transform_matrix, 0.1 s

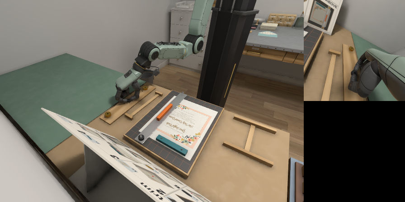R 625 157 11, 6 0 -100, 100 -1 6, 6, tips 22 37 128, 24 72 130, 8 53 78, -13 50 69. Base. Camera 749 751 476, -31 -72 -62, -91 41 -4
matrix: 0.009 0.998 0.058 0.625 1.000 -0.009 0.002 0.157 0.003 0.058 -0.998 0.011; gripper: 0.006; thumb: 0.022 0.037 0.128; index: 0.024 0.072 0.130; middle: 0.008 0.053 0.078; ring: -0.013 0.050 0.069
base: 0.000 0.000 0.000

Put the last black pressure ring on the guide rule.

matrix: 0.008 0.998 0.067 0.622 1.000 -0.009 0.003 0.158 0.004 0.067 -0.998 0.029; gripper: 0.000; thumb: 0.022 0.040 0.127; index: 0.024 0.069 0.129
